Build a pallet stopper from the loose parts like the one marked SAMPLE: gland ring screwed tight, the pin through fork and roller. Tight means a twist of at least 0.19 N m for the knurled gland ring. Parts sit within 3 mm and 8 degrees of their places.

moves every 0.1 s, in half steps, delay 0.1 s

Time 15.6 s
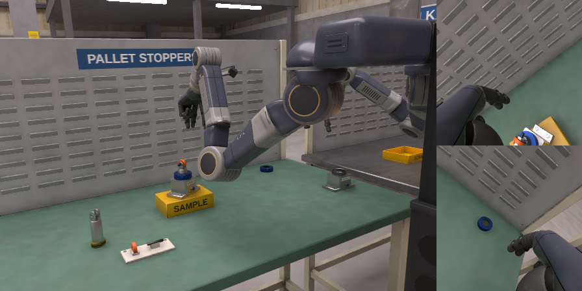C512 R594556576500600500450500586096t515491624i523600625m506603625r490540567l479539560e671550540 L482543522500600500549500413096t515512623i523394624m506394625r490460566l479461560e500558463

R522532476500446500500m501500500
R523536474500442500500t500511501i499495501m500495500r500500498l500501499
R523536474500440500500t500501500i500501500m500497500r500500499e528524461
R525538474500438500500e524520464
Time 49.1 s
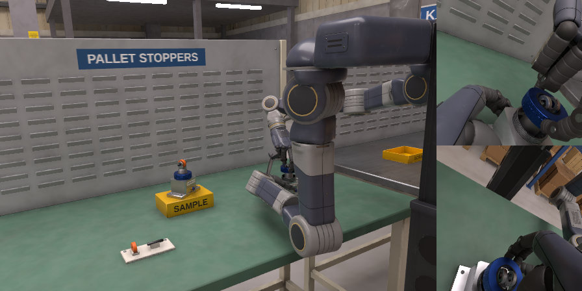C512 R561586547501600500523500403052t516515625i523581625m506581625r490543556l478542551e622531550 L557603545579542544549500413058t515490625i524417625m506417625r490457556l478458551e551590424

R500520496t501532491m501484496
R500508498
hold
hold
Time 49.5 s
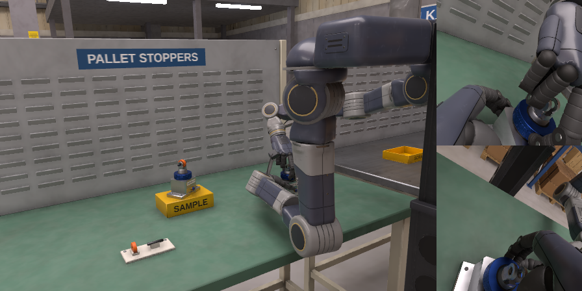C512 R561592547501600500523500403052t516515624i523581625m506581625r490543556l478542551e621534550 L557603545579542544549500413058t515490625i524417625m506416625r490457556l478458551e551589424

R502500498502516500500 Lt502468493m500516497
R502500498502536500500
R500502498502566500500e562518508
R500502498502594500500
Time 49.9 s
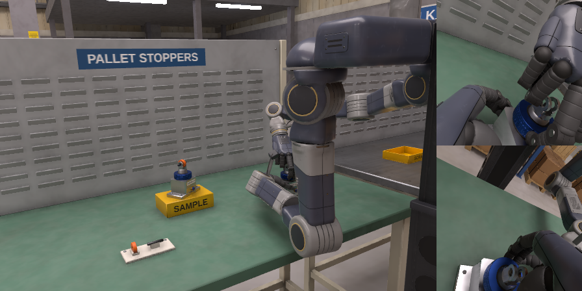C512 R561592547501600501504501400052t515514624i523581625m507580625r490543556l478542551e625536550 L557603545579542544549500413058t515489624i524417625m506416625r490457556l478458551e551590424

R502502500502608502500e609532499
R500502500502610502500
R500502498502610500500e600526482
R500500498502608500500
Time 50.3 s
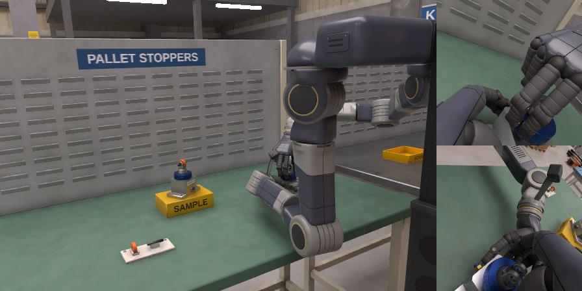C512 R561593547502600500431501428052t515514624i523581625m507580625r490543556l478542551e647542550 L557603545579542544549500413058t515489624i524416625m506416625r490457556l478458551e551589424

R500500498502598502500
R500502498502588500500
R498502498502584500500
R498502498502584500500e509522487
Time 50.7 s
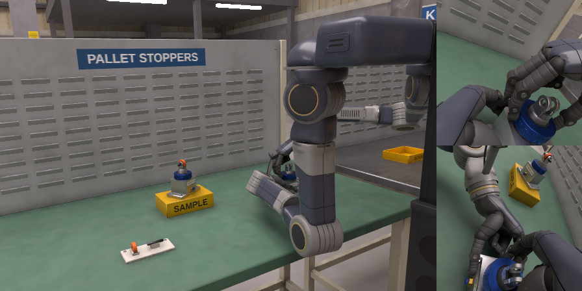C512 R561593547502600500400502492052t514514624i523580625m507580625r490543556l478542551e662545546 L557603545579543544549500413058t515489624i524416625m506416625r490457556l478458551e551589424

R498502498502584500500t503533492i499484498m500486497
R498500498502588500500
R498500498502596500500
R498500500502602500500e422542492
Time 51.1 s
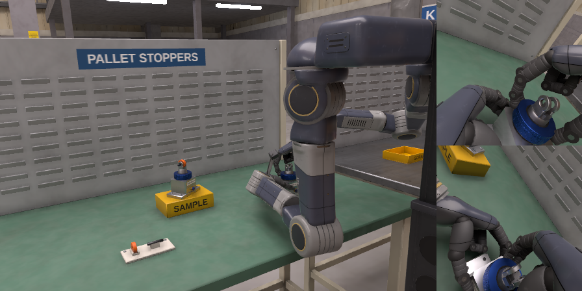C512 R561593547501600500412501547052t514513624i524580625m507580625r490543556l478542551e661551543 L557603545579543544549500413058t515489624i524416625m506416625r490457556l478458551e551590424

R498500500502606498500t505533493m499486497
R498500500502608498500e389526489
R498500500502608500500
R498500498502596498500t506534492i498485498e401504486
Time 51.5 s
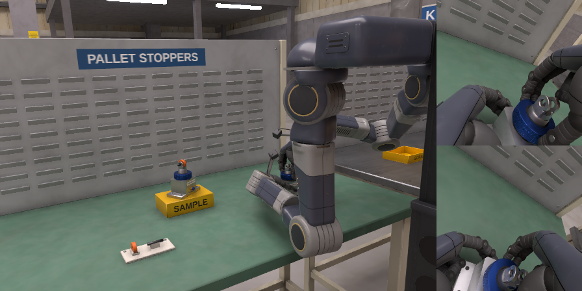C512 R561593547501600500472500596052t513513624i524579625m506579625r490543556l478542551e642560540 L557603545579543544549500413058t515489624i524416625m506416625r490457556l478458551e551590425

R498500496502574498500e423448525
R498500498500560498500t507535492e439398552
R500500500500556500500e443392545
R500498500500540500500e462430522
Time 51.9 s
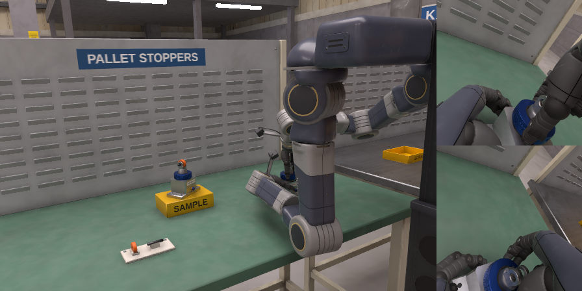C512 R561593547501600500537499593052t513513624i524580625m506580625r490543556l478542551e625550544 L556603545579543544549500413058t515489624i524416625m506416625r490457556l478458551e551590425

Lt503469494i498519497m500517497
hold
hold
Rt504521497i499490499m500491498
Rt500504500i500498500m500498500
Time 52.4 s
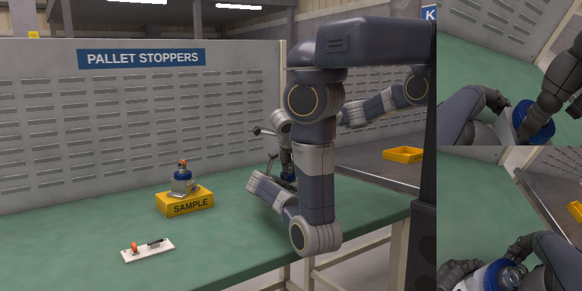C512 R561593547501600500548499588052t514513624i523580625m506580625r490543556l478542551e621542547 L556603545579543544549500413058t515489624i523416625m507416626r490457556l478458551e551590425

Rt500499500i500501500m500501500
Rt500498500i500503500m500503500
R500500498t500498500i500504500m500504500
Rt501494500i500506500m500506500r500499501l500499501
Rt501495500i500503500m500504500r500499502l501498505
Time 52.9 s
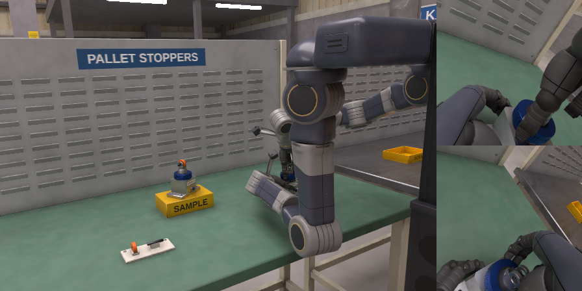C512 R560593547501600500548499588060t513509624i524584625m506584625r490543556l478542551e620541547 L556603545579542544549500413058t515489624i523416625m507416626r490457556l478458551e551590424

Rt501498500r500498506l500499503
R502498498500494500500t501501500r500499504l501498505
R502498496500480500500r500497504l500500503e511476513
R504500496500458500500r500498503e528458523
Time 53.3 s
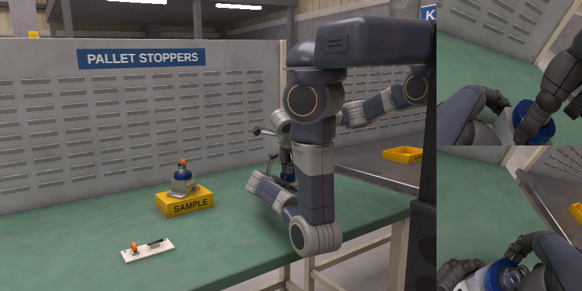C512 R560593547501600500544500590065t514506624i524586625m506587625r490541561l478540556e621541547 L556603545579542544549500413058t515489624i523416625m507416626r490457556l478458551e551590424

R504500498498426500500r500499503l500500502
R502498498498402500500
R502498498498394502500
R502498498498392502500r500501501l501500501e609462513
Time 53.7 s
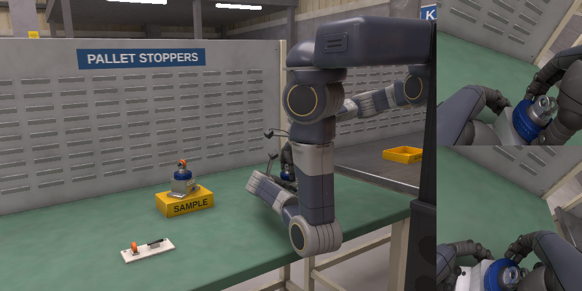C512 R561593547501600500495500600065t515507624i524586625m506587625r490539564l478540558e632533552 L556603545579542544549500413058t515489624i523416625m507416626r490457556l478458551e551590424

R502498496500392502500r500501501e604454504
R502498496500398502500t500501500r500501501l501499501
R500498498498410502500e560442498
R500498500498420502500r500500501
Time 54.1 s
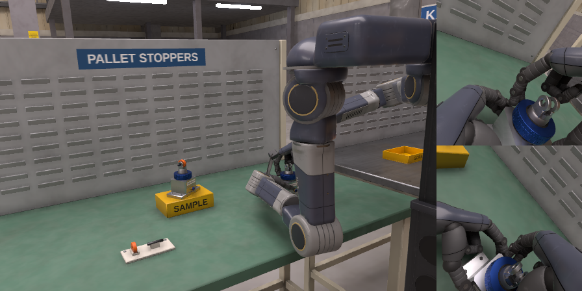C512 R561593547502600500419502559065t515507624i524586625m506587625r490540565l479539560e654524554 L556603545579543544549500413058t515489624i523416625m507416626r490457556l478458551e551589424

R500496500498430502500
R500496502500442502500
R498496502500448502500
R498496500500450502500
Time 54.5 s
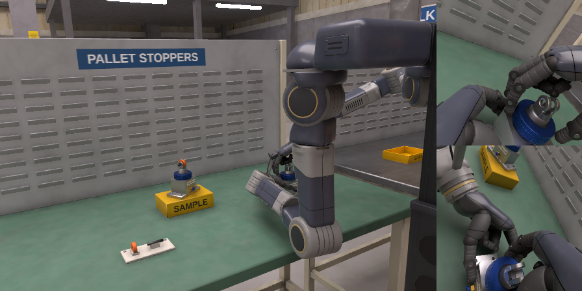C512 R561593547502600500401502512064t515507624i524586625m506587625r490540566l479539560e658511553 L556603545579543544549500413058t515489624i523416625m507416626r490457556l478458551e551590424

R498498500500448502500e512564497
R500500498500440500500
R502500498500432500500
R500498496500424502500
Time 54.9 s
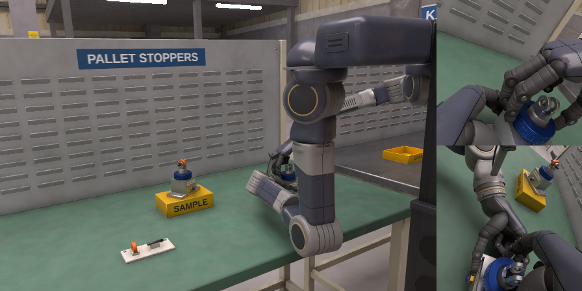C512 R561593547501600500403501475064t515507624i524586625m506587625r490540566l479539560e660521553 L557603545579543544549500413058t515489624i523417625m507416626r490457556l478458551e551589424

R500498496500410500500e437534506
R500500498500398500500
R498500498500392500500e391502505
R498500498500392500500
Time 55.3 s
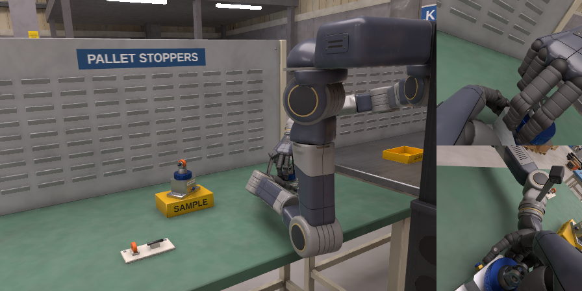C512 R561593547500600500448500414064t515507624i524586625m506587625r490540566l479539560e647530553 L557603545579543544549500413058t515489624i523417625m507416626r490457556l478458551e551590424

R500498498500392500500e378484490
R500498498500402498500
R500496500502442498500
hold
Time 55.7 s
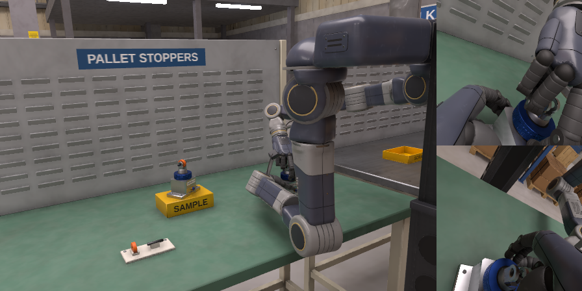C512 R561593547500600498520498402064t515507624i524586625m506587625r490540566l479539560e624527552 L557603545579542544549500413058t515489624i523417625m507416626r490457556l478458551e551589424

hold
R502500498502498500500t500505500i500495500m501495500
hold
Rt500505500i500495500m500495500
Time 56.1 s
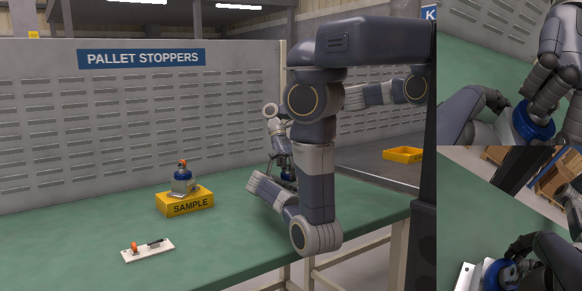C512 R561593547500600499524499403059t515510624i524583625m506584625r490540566l479539560e621527551 L557603545579543544549500413058t515489624i523417625m507416626r490457556l478458551e551589424

Rt500499500i500495500m500495500
Rt500499500i500499500m500495500
Rt500508500i500497500m500497500r500500499
Rt501522497i499492499m500493498r500500497l500500498
Rt502532494i499486498m499487496l501500497
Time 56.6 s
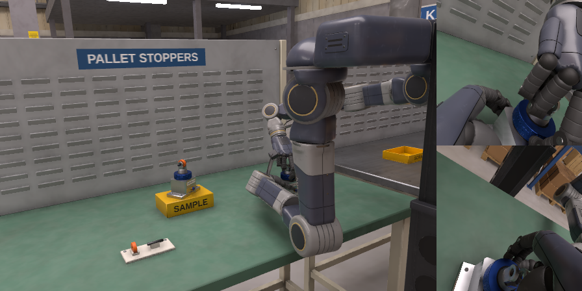C512 R561593547500600499524499403055t515510624i524581626m507580626r490540566l479539560e621527551 L557603545579543544549500413058t515489624i523417625m507416626r490457556l478458551e551589424

R502498498500504500500t503532493i499484498m499485496r500500497
R502498498500518500500t503533493i498482497m499483496r500500497l501500497
R502498498500538500500i498482497m500483496r500500497e531502509
R502498498502568500500r500500497l500500498
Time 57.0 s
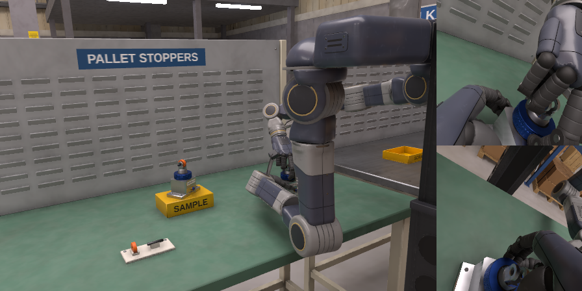C512 R561593547501600500521499402052t514513624i524580625m506580625r490540563l479539557e623527551 L557603545579542544549500413058t515489624i523417625m507416626r490457556l478458551e551589424

R502500498502596500500m500484496r500501497l500500498e595512513
R502500498500608500500
R502498498500608500500r500501498l500501498e607504498
R502498498502606500500
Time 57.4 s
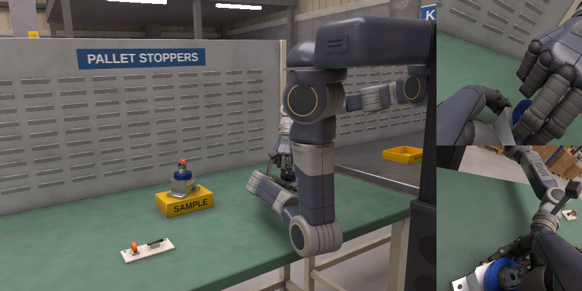C512 R561593547501600500454501411052t514513624i524580625m506580625r490540559l479539554e642529554 L557603545579543544549500413058t515489624i523417625m507416626r490457556l478458551e551590424

R500498498502600500500e579470494
R500498498500582502500t504533492r499501499l500501499e546448499
R502498498500566502500
R500498498502558500500e502432504
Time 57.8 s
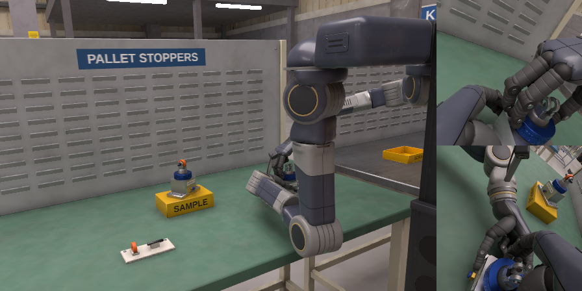C512 R561593547501600499406501465052t514513624i524580625m506580625r490541557l478540552e658523553 L557603545579543544549500413058t515489624i523417625m507416626r490457556l478458551e551590424

R500498498502554498500r500502499l500501499e481418504
R500498498500548500500e466412501
R500498496500544500500
R500498496500542498500
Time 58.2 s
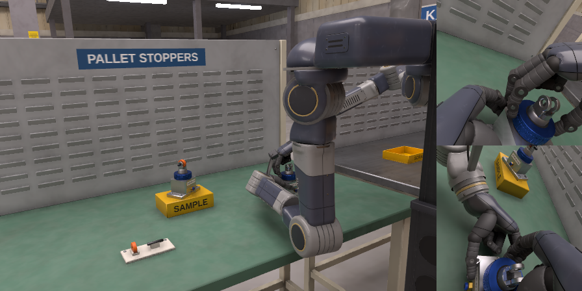C512 R561593547501600500400501505052t515513624i524580625m506580625r490543556l478542551e656505553 L557603545579542544549500413058t515489624i523417625m507416626r490457556l478458551e551590424

R500498496500542500500
R500498496500546500500
R500500496500564498500
R500498498500586500500e467570509 Le498498502
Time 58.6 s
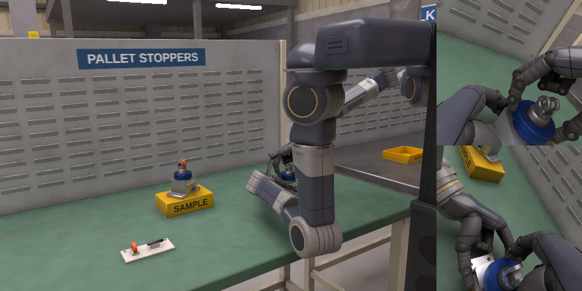C512 R561593547501600500407501537052t515513624i524580625m506580625r490543556l478542551e654507554 L557603545579543544549500413058t515490624i523417625m507417626r490457556l478458551e551590424

R498498498500600500500
R498498498502608498500e407556503 Lt503468494i499518498m499516497
R498498498502610498500e394546496
R498498498502610498500
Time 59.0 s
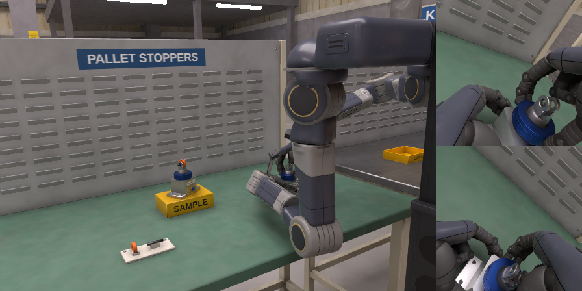C512 R561593547500600499446501584052t515513624i524580625m506579625r490543556l478542551e643521555 L557603545579543544549500413058t515490624i523417625m507417626r490457556l478458551e551590424

R500498498500610498500e404544478
R502498498500608498500e406510477
R502498496500576498500e431488483
R500496498500532498500
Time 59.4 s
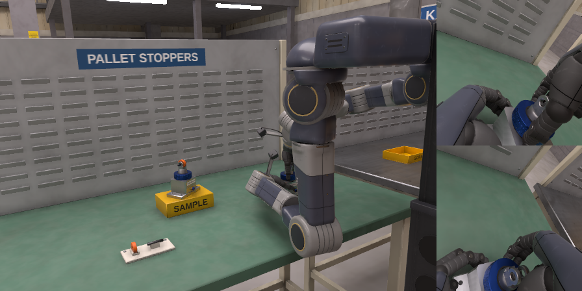C512 R561593547500600500535500594052t514513624i524579625m506579625r490543556l478542551e622528551 L556603545579543544549500413058t515489624i524416625m506416626r490457556l478458551e551590424

R502496498
hold
Rt504530494i499485498m500486497
Rt502514499i499493500m500493499
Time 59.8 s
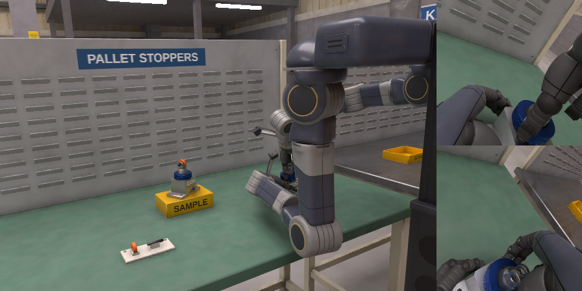C512 R561593547500600500547500588052t514513624i524579625m506580625r490543556l478542551e618527550 L556603545579543544549500413058t515489624i524416625m506416626r490457556l478458551e551590424

Rt500499500i500501500m500501500
Rt500498500i500501500m500502500
Rt500498500i500503500m500503500
Rt500497500i500504500m500503500
Rt500494500i500506500m500505500r500499502l500499501
Rt501496500i500503500m500503500r500499504l501498505
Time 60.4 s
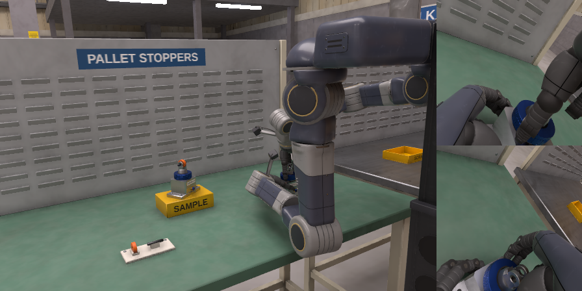C512 R561593547500600500548500588059t514509625i524583626m506583626r490543556l478542551e618527550 L556603545579542544549500413058t515489624i524416625m506416626r490457556l478458551e551590424

Rt501499500r500497505l500499504
R502500498500488500500t501501500r500499506l501498504
R502502498500472500500t501502500l501498503
R502500498500444500500r500501503l501499503e535476513
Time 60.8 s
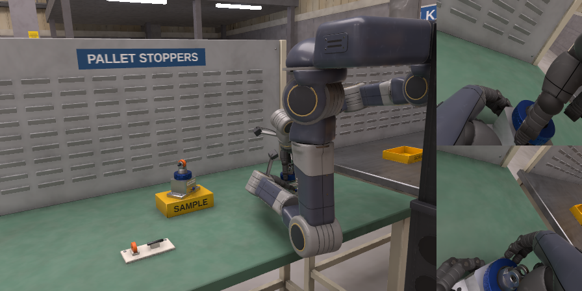C512 R561593547501600500544500590066t515506625i524586626m506586626r490540562l478540556e619527550 L556603545579542544549500413058t515489624i524416625m506416626r490457556l478458551e551590424

R500498498498414500500t500501500r500500502
R502498498498398500500e580456520
R502500498500392502500r500499501l500500501e593452515
R502500496500392502500
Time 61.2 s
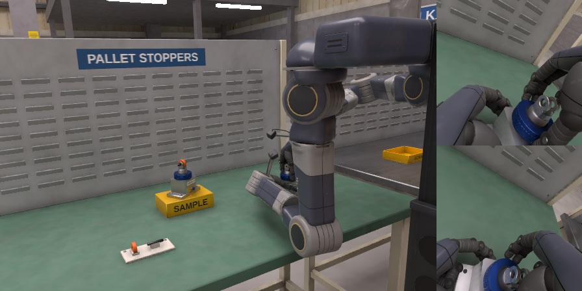C512 R561593547501600500477501597064t515507625i524586626m506586626r490541565l479539559e631520554 L556603545579542544549500413058t515489624i524416625m506416626r490457556l478458551e551589424

R502498496498392502500r500500501e597450499
R502498498498400502500
R502498498498412502500e535436489
R500498496498422502500
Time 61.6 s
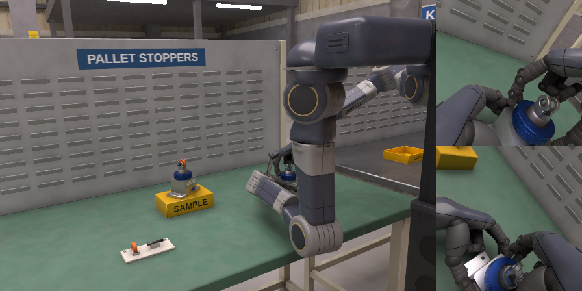C512 R561594547502600499415502552064t515507625i524586626m506586626r490540566l479539559e650509555 L556603545579543544549500413058t515489624i524417625m506416626r490457556l478458551e551590424

R498496500500444502500
R498496502500464502500
R500496502500470502500e480470494
R498496500500472502500
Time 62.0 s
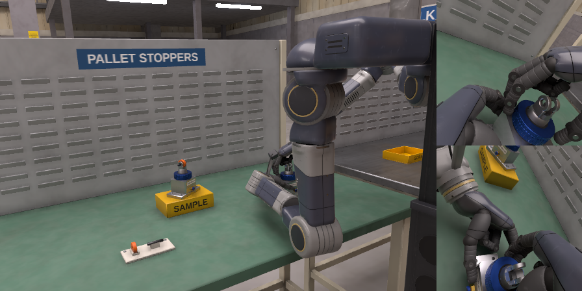C512 R561593547502600500401502514064t515507625i524586626m506586626r490540566l479539559e647493552 L556603545579542544549500413058t515489624i524416625m506416626r490457556l478458551e551590424

R500500498500472500500
R502500496500472500500
R502498498500470502500e544586506
R500498498500460500500e540606504
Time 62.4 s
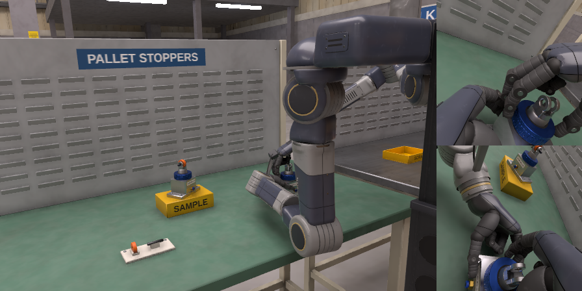C512 R561593547501600500400501493064t515507625i524586626m506586626r490540566l479539559e653501553 L556603545579543544549500413058t515489624i524417625m506416626r490457556l478458551e551589424

R500498498500440500500e520630496
R500500498500426500500e493618493
R502500498500414500500
R500500496500400500500
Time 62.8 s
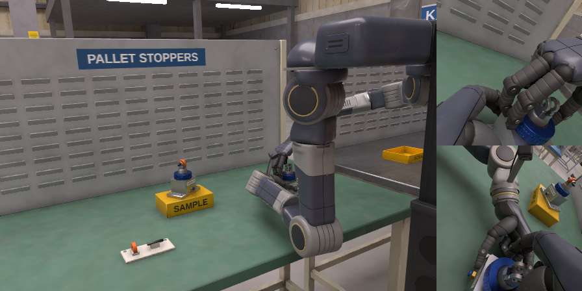C512 R561593547501600500415500448064t515507625i524586626m506586626r490540566l479539559e657526553 L556603545579543544549500413058t515489624i524417625m506416626r490457556l478458551e551590424

R500500496500392500500e397510506
R500500498500392500500
R500498498500392500500e378476496
R500498498502392498500e377464488
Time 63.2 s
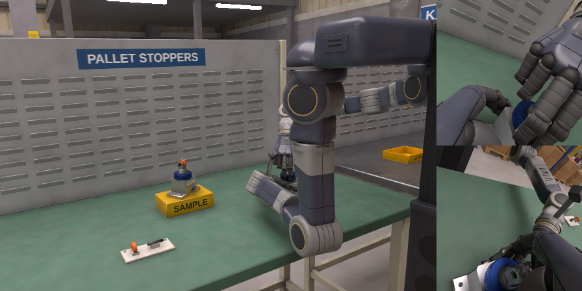C512 R561593547500600499469499405064t515507625i524586626m506586626r490540566l479539559e638531553 L556603545579543544549500413058t515489624i524417625m506416626r490457556l478458551e551589424

R498496500502424498500
R500496498502470498500
hold
Rt500501500m500498500
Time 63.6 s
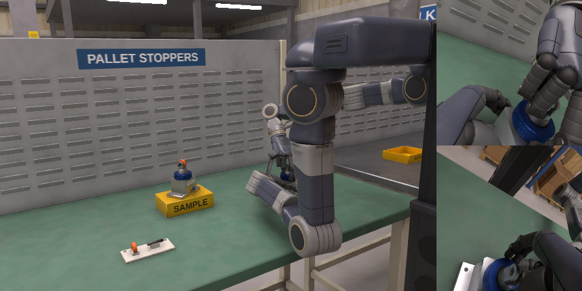C512 R561593547500600499523499403064t515507625i524586626m506586626r490540566l479539559e621526551 L556603545579542544549500413058t515489624i524417625m506416626r490457556l478458551e551590424

Rt500504500i500496500m500495500
Rm500495500
Rt500504500i500496500m500495500
Rt500504500i500496500m500494500
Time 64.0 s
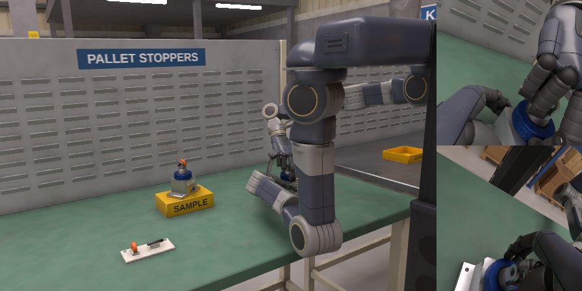C512 R561593547501600499523499403058t515510625i524583626m506582626r490540566l479539559e621526551 L556603545579542544549500413058t515489624i524417625m506416626r490457556l478458551e551590424

R502500498500498500500t500499500i500496500m500499500
Ri500495500
Rt500508499i500497499m500495498r500500499
Rt501521497i499491498m500489497r500500497l501501498
Rt502532494i498485498m500484496
